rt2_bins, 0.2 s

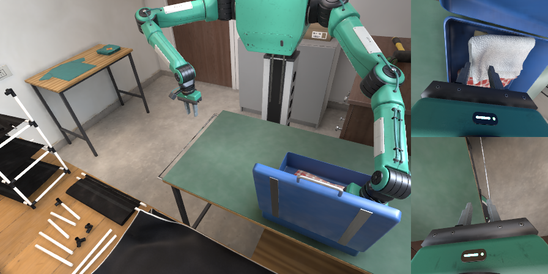R 509 -234 912, 0 0 -100, -5 -100 0, 35. L 714 495 839, -1 -32 -95, 0 -95 32, 42. Base. Camera 1295 409 1610, -61 -45 -65, -51 85 -11

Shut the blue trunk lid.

0 128 128 128 128 128 128 175 128 129 140 134 127 125 157 128 128 128
